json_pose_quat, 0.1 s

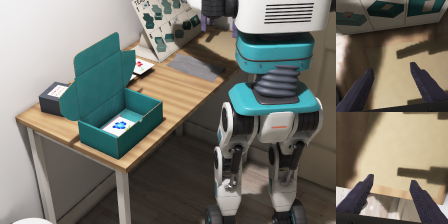R 459 32 99, 0 0 -100, 80 -60 0, 75. L 545 164 99, -1 0 -100, 79 -61 -1, 75. Base. Camera -1607 572 1106, 82 -8 -57, -10 -99 0
{"right": {"position": [0.459, 0.032, 0.099], "rotation": [0.000, -0.895, -0.445, 0.002], "gripper": 0.075}, "left": {"position": [0.545, 0.164, 0.099], "rotation": [0.002, -0.896, -0.443, 0.003], "gripper": 0.075}, "base": [0.000, 0.000, 0.000]}

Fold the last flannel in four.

{"right": {"position": [0.470, 0.018, 0.089], "rotation": [-0.001, -0.907, -0.421, -0.002]}, "left": {"position": [0.569, 0.145, 0.089], "rotation": [0.001, -0.906, -0.424, -0.001]}}
